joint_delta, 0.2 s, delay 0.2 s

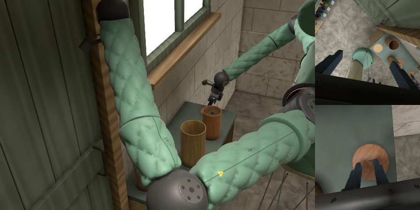R joints 73 73 -111 109 56 -42 42, 648 -483 47, 30 6 -95, 17 -98 0, 28. L joints 123 74 -88 115 -66 115 -99, 565 457 718, 0 0 -100, 58 -81 0, 110. Torso joints 770. Camera 23 1156 1220, 43 -71 -55, -87 -49 -4

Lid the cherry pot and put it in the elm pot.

R495497500489499507497500
